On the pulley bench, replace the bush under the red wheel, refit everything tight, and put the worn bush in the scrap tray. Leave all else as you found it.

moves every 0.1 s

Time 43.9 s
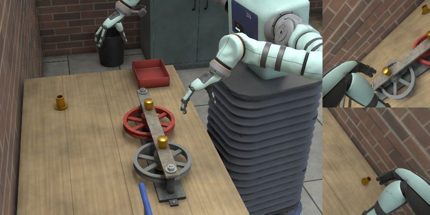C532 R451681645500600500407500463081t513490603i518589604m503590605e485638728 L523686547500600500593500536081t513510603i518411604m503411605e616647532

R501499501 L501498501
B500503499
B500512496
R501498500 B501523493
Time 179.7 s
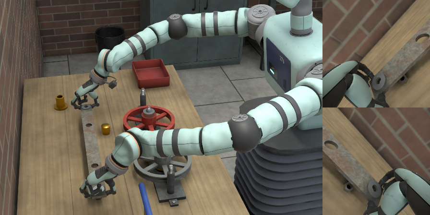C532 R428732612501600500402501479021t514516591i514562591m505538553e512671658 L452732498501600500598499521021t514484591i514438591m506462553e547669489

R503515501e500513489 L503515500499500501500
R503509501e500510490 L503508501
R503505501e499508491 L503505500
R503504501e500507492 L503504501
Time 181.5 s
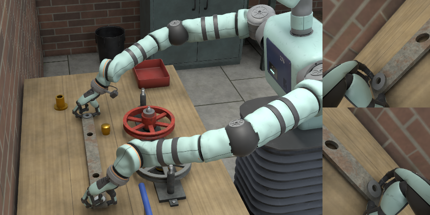C532 R428740612500600500402500478022t514516591i513563592m505538553e512675656 L453740498501600500598500521022t514484591i513437592m506462553e546674491

Ri500501500 L503497501500499501500i500499500
R503497501t500498499i500501499 Lt500502500
R503496501t499498499i500501499 L503496500t499502499i500499499
R502491501t499496500i500503499 L502490500500501500500t499504499i499497499
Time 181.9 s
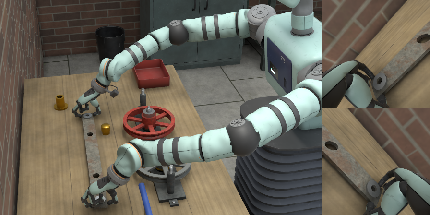C532 R429739612500600500402500478026t513514590i513565591m505538553e512675656 L453739497500600500598500522025t513487591i513435592m506462553e547674490

R502483500500501500500t499493502i499506501m500499504 L502483501t499509504i499490504m500501504
R503476500t499495501m500500505 L502476501t500512510i500486510m500501506
R503470500t500497501i500503501m500500505 L502470501i500490509m500502506
R503458501m500500505 L504461503t500505505m500500505e501478495
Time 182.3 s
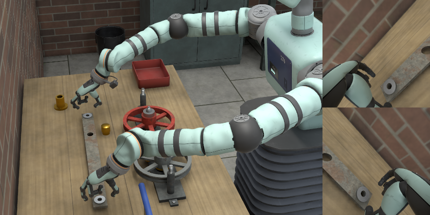C532 R429730612500600500402500479033t513508592i512571593m505537557e512670659 L453731498500600500598500521042t513497599i513422600m506464558e547669488

R505448503m500500504 L508452506t500502501m500500504
R510441507m500499504 L517451514t500501500
R517441512e505467522 L526456523
R528450521 L535470532
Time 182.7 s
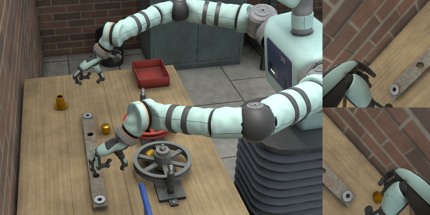C532 R434704616500600500402500479033t513508592i513571592m505536562e513657668 L461710505499600499598501521044t513499600i513422601m506464562e552656481

R539464530 L541485538
R546480536 L543494541
R549493539 L544498542e504489498
R550499540 L544500542501500498500e501489501
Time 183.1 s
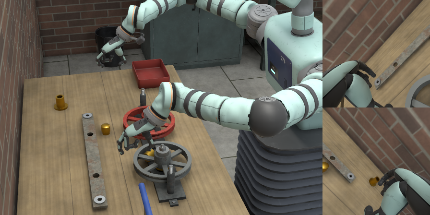C532 R454697632499600500402499479033t513508592i513571592m505536562e525648690 L480707523499600499598502521044t513500600i513422601m506464562e557650477

R551499540 L543501541
R548500537 L539503536
R541499531 L533505530
R531499523 L523508521
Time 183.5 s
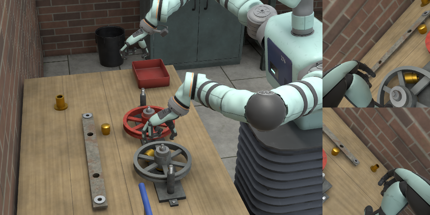C532 R473697647499600500402499479033t513508592i513571592m505536562e543644706 L495709537499600500598501521044t513500600i513422601m506464562e556647479

R520499515 L513510512
R510499507 L506507504
hold
hold
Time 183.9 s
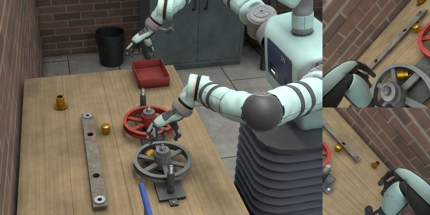C532 R476697649500600500402500479033t513508592i513571592m505536562e549642709 L497712539500600500598500521044t513500600i513422601m506464562e554648480

hold
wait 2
R501499499
R500499499 L500499499
R500499499
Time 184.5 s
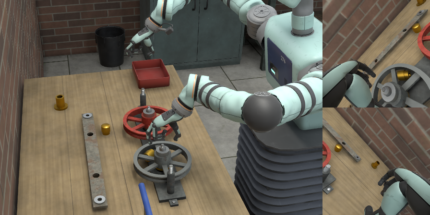C532 R476698649500600500402500479033t513508592i513571592m505536562e549642709 L497712539500600500598500521044t513500600i513422601m506464562e554648480

hold
L501499500
hold
Li500499500m500500501
Lt500502502i501496502m499499510
Lt500506504i503495504m498489529
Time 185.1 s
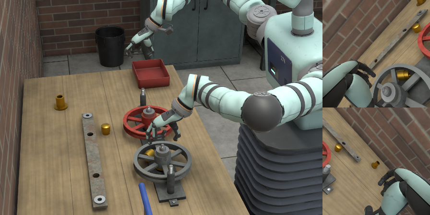C532 R476698649500600500402500479033t513508592i513571592m505536562e549643709 L497712539500600500598500521045t513500601i513421602m505464564e554648480

Lt501508503i504492503m498463540
Lt501508501i504493501m499451533
Lt500505499m500461516
Lm500477502
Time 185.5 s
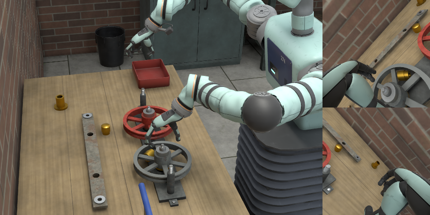C532 R476698649500600500402500479033t513508592i513571592m505536562e549643709 L497712539500600500598500521080t514509603i517411604m503422606e554648480

Lt499502500m500489500
Lm500493500
hold
hold
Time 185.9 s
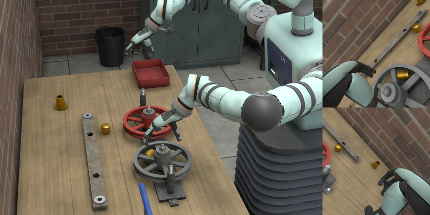C532 R476698649500600500402500479033t513508592i513571592m505536562e549643709 L497712539500600500598500521081t513511603i518411604m503411605e554648480

L501504499t500489501i500505501m500506500
L501511499t500488501i500511501m500512500
L501514499t500488501i500512501
L502514499t500493500i500512500m500512500
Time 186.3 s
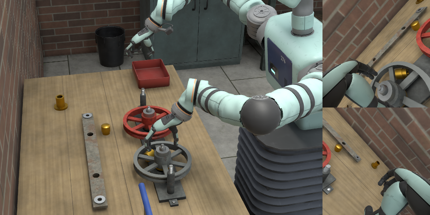C532 R476698649500600500402500479033t513508592i513571592m505536562e549643709 L497717539500600500598500521067t513500604i517421606m504420605e554651480

L502511499t500494500i500504500m500505500
L501507499t500495500i500504500m500505500
Lt500495500m500501500
Lt501485499i500510499m500505499
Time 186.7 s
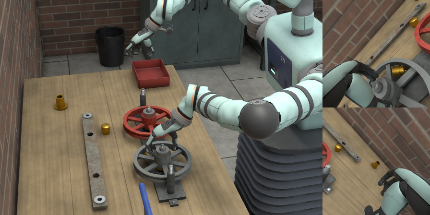C532 R476698649500600500402500479033t513508592i513571592m505536562e549643709 L497720539500600500598500521055t513494604i517427606m504426605e553654480

Lt500497500i500501500m500501500
Lt500502500m500501500
Li500496500
Rt500499503i500502504m500500504
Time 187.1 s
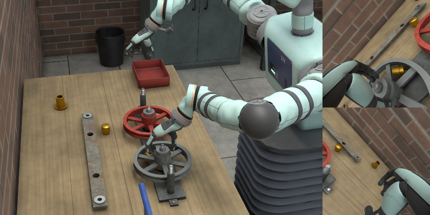C532 R476698649500600500402500479033t513508592i513571592m505536562e549643709 L497720539500600500598500521050t513491604i517429605m504428605e553654480

Rt501494509i501508510m499505519
Rt503487511i503515511m498524537
Rt501484508i504513508m499544538
Rt501488504i504510503m499545525
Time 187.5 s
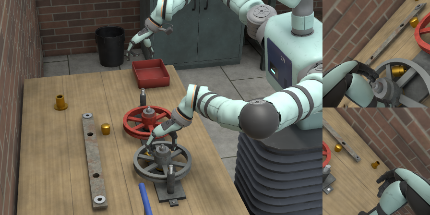C532 R476698649500600500402500479061t515497603i515585604m504554597e549643709 L497720539500600500598500521052t513493604i517428605m504428605e553654480

Rt498494501m500534508
Rt498497500m500518500
hold
hold
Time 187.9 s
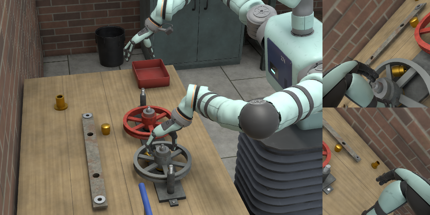C532 R476698649500600500402500479081t513490603i517588605m504589605e549643709 L497720539500600500598500521052t513493604i517428605m504428605e553654480

Rm500501500 L501500500t500496500i500503500m500503500
Lt500494500i500505500m500505500
L501500499i500505500m500505500
Lt500495500i500505500m500505500
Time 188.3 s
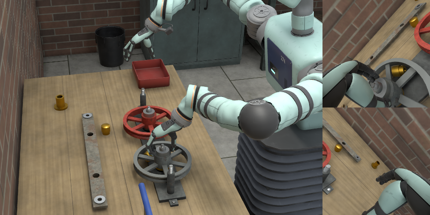C532 R476698649500600500402500479081t513490603i517588605m504590605e549643709 L497721539500600500598500521044t513488604i517432605m504432605e553654480

Lt500496500i500505500m500505500
Lt500496500i500505500m500505500
Lt500496500i500505500m500505500
Lt500501500i501500500m500501500
Lt500494499i500503499m500502499
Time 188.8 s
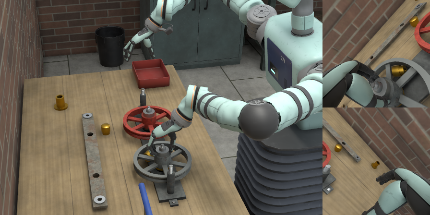C532 R476698649500600500402500479081t513490603i517588605m504590605e549643709 L497721539500600500598500521035t513485604i518437605m504436605e553654480

L502499500t501488498i500507499m500504499
Lt501483496i499510498m500506498
Lt501485497
Lt501484497i500511498m500508498
L501496499
L501486499
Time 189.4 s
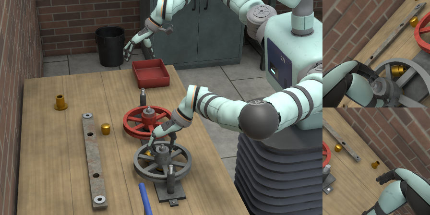C532 R476698649500600500402500479081t513490603i517588605m504590605e549643709 L497721539500600500598500521033t513484604i518438605m503438605e553654480

L501475500m500505499
L502473500
L502477500
L501485500
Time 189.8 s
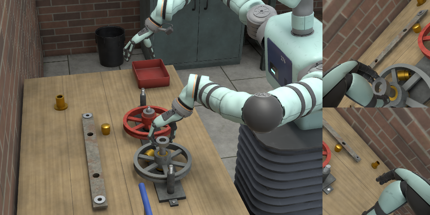C532 R476698649500600500402500479081t513490603i517588605m504590605e549643709 L497711539500600500598500521032t513484604i518438605m503439605e555648479

hold
hold
hold
L490498505
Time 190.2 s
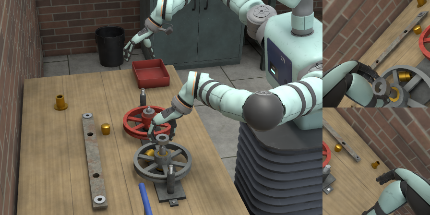C532 R476698649500600500402500479081t513490603i517588605m504590605e549643709 L497710539500600500598500521032t513484604i518438605m503439605e555647479

L477498512
L463498519e477504528
L452499525500500501500
L448505527
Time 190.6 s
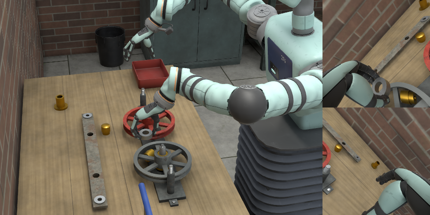C532 R476698649500600500402500479081t513490603i517588605m504590605e549642709 L481710547501600500598499521032t513484604i518438605m503439605e546649491

L450514526
L461529520
L474542513
L486542506
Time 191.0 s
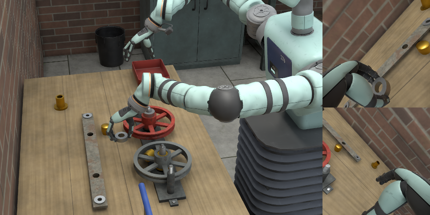C532 R476698649500600500402500479081t513490603i517588605m504590605e549642709 L463723556501600500598499521032t513483604i518438605m503439605e537661508

L495535502t502484497i499511498
L500526500
L502518499
L502513499e500507504
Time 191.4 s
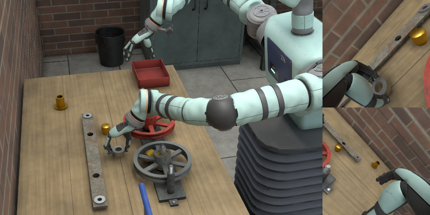C532 R476698649500600500402500479081t513490603i517588605m504590605e549642709 L462735557500600500598500521032t513483605i518437605m503439605e537669511

L502511500
L501505499
L501500499
hold
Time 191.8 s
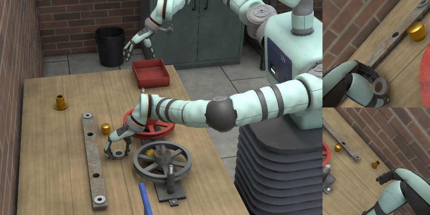C532 R476698649500600500402500479081t513490603i517588605m504590605e549642709 L462739557500600500598500521032t514483605i518438605m503439605e537671512

hold
Rt500509501i500494500m500494500 Lt501492499i499506499m500502500
R501498499500499500500t500515501i500489500m500489500 L502499499500499500500t499500500i500501500m500501500
Rt500515501i500488500m500488500 Lt500501500i500499500m500499500
Rt500512500i500489500m500488500 Lt500502500i500498500m500498500
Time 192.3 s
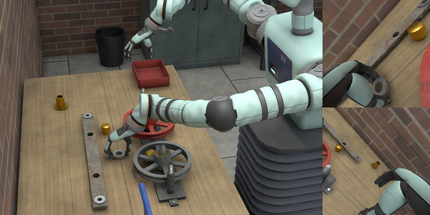C532 R476698649500600500402500478062t513504605i517576605m504579605e549642709 L462739557500600500598500522035t513485605i518436605m503438605e537671512

Rt500512500i500487500m500488500 Lt500502500i500498500m500497500
R502499497t500506500i500494500m500488500 L501498500t500503500i500497500m500496500
R505500488500498500500t500506500i500495500m500495500 L501492500t500509500i500491500m500490500
R509501476500495500500i500497500m500495500 L501484499500501501500t500509500i500491500m500490500
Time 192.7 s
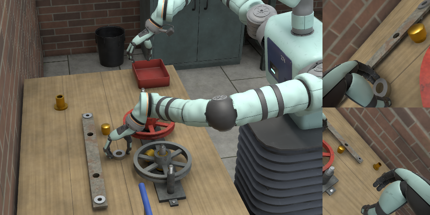C532 R477698646501600500403500476043t513512605i517567605m504568605e548643708 L462737557500600500598500522046t513490605i518431606m503432605e537670512

R513502460500491500500t500504500m500499500 L501476499t499506500i500494500m501493500
R518503447500487501500t501514498i500490499m500495499 L502470499501503500500i500499500
R520504441500484501500t500503500i500498500m500499500e470507478 L504462497501516499500
R520505440500482500500t500498500i500501500m500499500e467506474 L506455492500531500500
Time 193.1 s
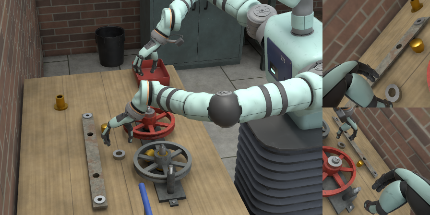C532 R484701623500600500410500457031t513520604i517561605m504565605e538645702 L463723556500600500600500504054t513494605i518427606m504427605e538663507

R520505439500481500500 L513455483500542500500
R520504440500480500500 L520461474500547500500
R520505440500480500500 L525474467500549500500
R520505440499480500500 L528486463500550500500
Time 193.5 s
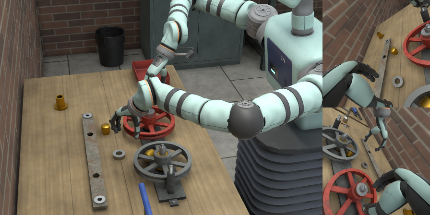C532 R492704597500600501427501432038t513515604i517564605m504565605e524649687 L471709544500600499579500439054t513494605i518427606m504427605e547659488

R520505441499480500500 L529494461500550499500
R520505441499480500500 L530498461500550499500
R519508442499481500500 L530503461501550499500
R519513445499483500500 L530510462501549499500
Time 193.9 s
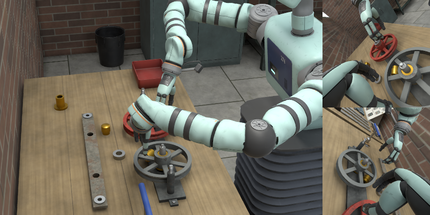C532 R500707571500600501450501414038t513514604i517564605m504565605e513655667 L483710527499600499516500401054t513494605i518427606m504427605e553667480

R516522455499485500500 L525519470500543499500
R511530468499488500500 L518526478500536499500
R506528484499492500500 L510525489500526499500
R502521496499495500500 L505518497499516499500
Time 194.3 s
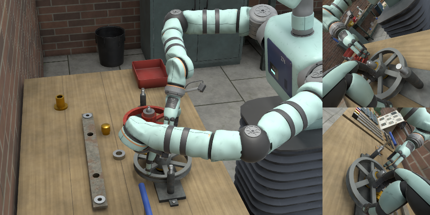C532 R504718558500600501463501407038t513514604i517565605m504565605e510664654 L489719519499600501472501404054t513494605i518427606m504427605e551673483

R501510501 L503509501
L502502501499502500500
hold
hold
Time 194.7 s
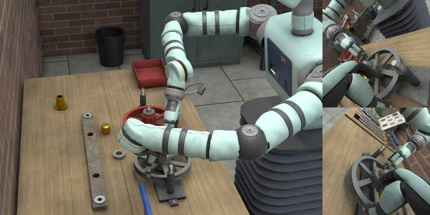C532 R504721558500600500465500406038t513514604i517565605m504565605e510666654 L490722519500600500466500406054t513494605i518427606m504427605e550674485

hold
R500499501
R500499502
R500499502 L501499502
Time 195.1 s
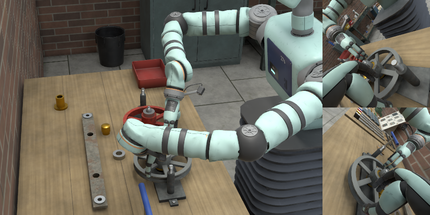C532 R504721558500600500465500406038t513514604i517564605m504565605e510667654 L490722519500600500466500406054t513494605i518427606m504427605e550674485

hold
R501499501
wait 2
R501506500t500505500i500495500m500495500 L502505501t500496500i500504500m500505500
R501514500 L501512501
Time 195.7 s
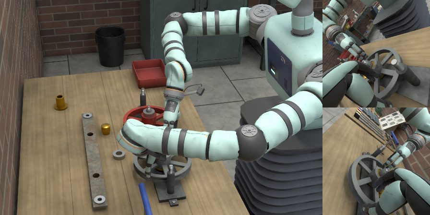C532 R504722558500600500465500406037t513515604i517564605m504564605e511668654 L490723519500600500466500406053t513494605i518428606m504428605e550675485

R501517501 L501515501t500496500i500504500m500505500e497506506
R500516501t500504500i500495500m500495500 L501514501t500496500i500505500m500505500
R501512501t500504500i500496500m500495500 L501510501t500496500i500505500m500505500
R502507501t500504500i500496500 L502507501i500505500m500505500
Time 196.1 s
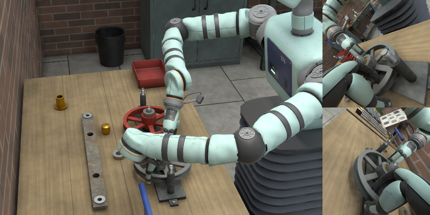C532 R504730558500600500465500406025t513520605i517557605m504558605e511673653 L489730519500600500466500406042t513489605i518434606m504434605e550677487

R501503500t500504500i500495500m500495500 Lt500496500i500506500m500505500
Rt500504500m500495500 Lt500496500i500506500m500505500
R501499501t500504500i500495500m500495500 Lt500496500i500506500m500505500
Rt500504500i500495500m500495500 Lt500495500i500506500m500505500
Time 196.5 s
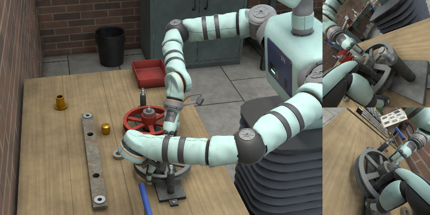C532 R504731558500600500465500406015t513525605i517553605m504552605e511673653 L490731519500600500466500406032t513485605i518441606m504440605e550678487

Rt499505500i500495500m500495500 Lt500495500i500506500m500505500
Rt499505500i501500500m499500500 Lt500495500i500506500m500505500
Rt500505500i500501500m500501500 Lt500495500i500506500m500505500
Lt500494500i500506500m500505500
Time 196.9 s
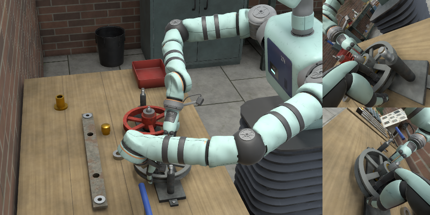C532 R504731558500600500465500406010t513529605i518551606m503551606e511673653 L490731519500600500466500406020t513479605i518447606m504446605e550678487

Rt502518493i499485495m501491497 Lt500494500i500506500m500505500
Rt505534480i499473486m501484492 Lt500494500i500501500m500506500
Rt508543466i498465478m501479488 Lt500494499i500500499m500501499
Rt507542467 Lt500494500
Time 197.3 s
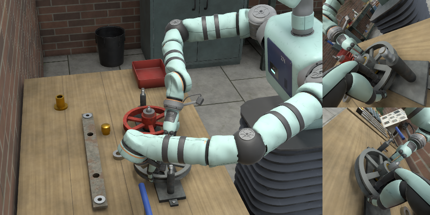C532 R504731558500600500465500406005t513532604i517550605m505550605e511673653 L490731519500600500466500406011t513473605i518449606m504449606e550678487

Rt507542467m499480489 Lt500494500
Lt500497500
Lt502483492i499514495m500508497
Lt505466479i498526487m500514493
Lt508457466i497533479m500519490
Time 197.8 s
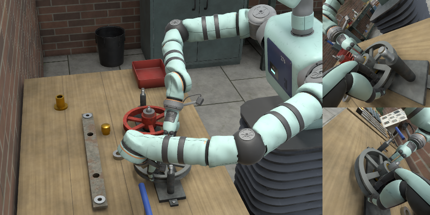C532 R504731558500600500465500406005t513532604i518549605m504549605e511673653 L490731519500600500466500406005t513468604i518451605m504449605e550678487

hold
Lm500518490
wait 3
R502495501 L502495501
R502492501 L502492501
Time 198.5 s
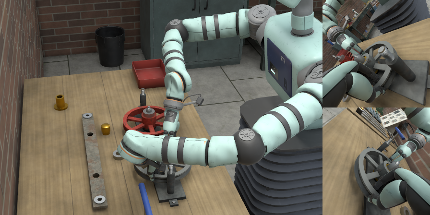C532 R504731558500600500465500406005t513532604i518549605m504549605e511673653 L489731519500600500466500406004t514467604i518451605m506450605e550678487

R502488500 L501487501
R502484501 L502483501
R502481501 L503481501
R502478501 L502481501
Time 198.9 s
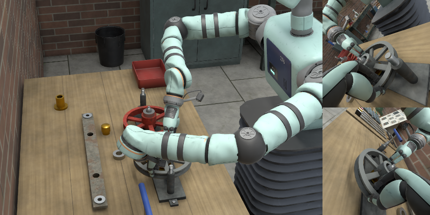C532 R504726558500600500465500406005t513532604i518549605m504549605e511670654 L489726519500600500466500406004t514467604i518451605m506450605e550675485

R502479501 L502479501
R501481501 L502479501
R501480501 L502479501
R502477501 L502477502
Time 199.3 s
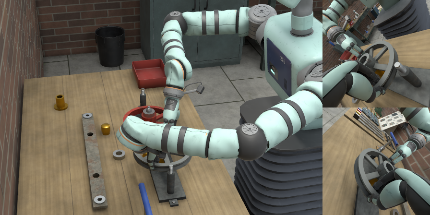C532 R504719558500600500465500406005t513532604i518549605m504549605e510665654 L489719519500600500466500406004t514467604i518451605m506450605e550672484

R502475501 L502474502
R502474502 L502474502
R502478502 L502478502
R502484501 L502484501
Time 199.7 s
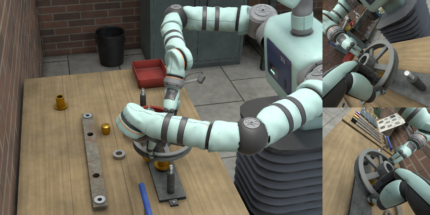C532 R504710558500600500465500406005t513532604i518549605m504549605e510659654 L489710519500600500466500406004t514467604i518451605m506450605e550667484

R501490501 L502489501
R501494501e500496498
Re500497498
hold
